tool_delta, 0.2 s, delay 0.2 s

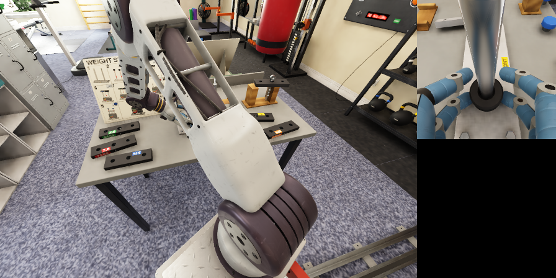R -86 482 593, 74 64 20, 26 0 -96, 32, tips 18 -24 147, 18 24 146, -18 26 147, -18 -26 147. Base. Head -41 46. Camera 1329, 0 72 69, 100 0 0

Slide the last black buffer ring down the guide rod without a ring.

R497500502500500500501t500500500i500500500m500474490r500526490 B500500500
